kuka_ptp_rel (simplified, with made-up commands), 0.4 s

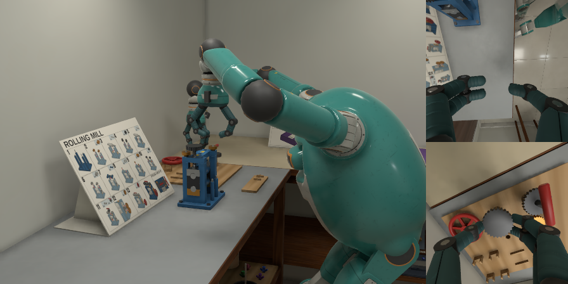R joints 116 91 -99 79 -72 80 45, 534 -485 895, 0 0 -100, -82 58 0, 42, tips 0 -29 145, 12 31 147, -12 28 147. L joints 125 79 -63 114 -62 107 -133, 411 210 1076, 0 1 -100, -93 36 1, 34, tips 0 26 130, 12 -25 130, -12 -25 130. Torso joints 393. Base. Camera 313 1592 1369, 7 -97 -22, -100 -7 -1

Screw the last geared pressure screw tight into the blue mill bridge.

R: PTP_REL {A1 4.41, A2 0.54, A3 3.19, A4 3.24, A5 -0.45, A6 6.86, A7 -2.55}
R: GRIP(26.8)
L: PTP_REL {A1 -0.03, A2 0.01, A3 -0.01, A4 -0.03, A5 -0.02, A6 0.00, A7 -0.05}
L: GRIP(34.4)
